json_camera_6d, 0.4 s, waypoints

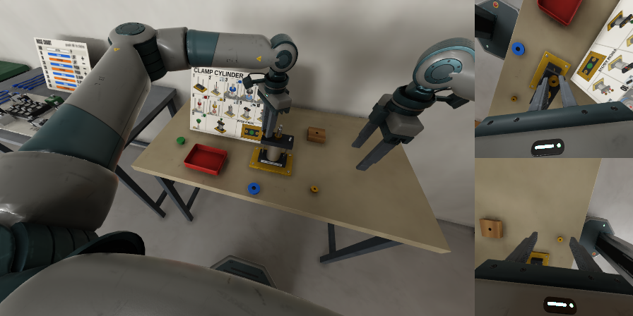R 377 -10 498, 0 62 78, -28 75 -60, 82. L 111 -102 609, 0 62 78, -34 -73 59, 25. Base. Head 16 51. Camera 583, 0 -62 -78
{"right": {"position": [0.377, -0.010, 0.498], "rotation": [0.960, 0.219, -0.177, -0.282, 0.750, -0.598], "gripper": 0.082}, "left": {"position": [0.111, -0.102, 0.609], "rotation": [-0.942, 0.266, -0.207, -0.337, -0.735, 0.589], "gripper": 0.025}, "base": [0.000, 0.000, 0.000], "head": [0.273, 0.891]}

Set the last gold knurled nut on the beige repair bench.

{"right": {"position": [0.377, -0.010, 0.497], "rotation": [0.960, 0.219, -0.177, -0.282, 0.751, -0.598], "gripper": 0.082}, "left": {"position": [0.109, -0.102, 0.607], "rotation": [-0.291, 0.748, -0.597, -0.957, -0.227, 0.183], "gripper": 0.000}, "base": [0.000, 0.000, 0.000], "head": [0.272, 0.891]}
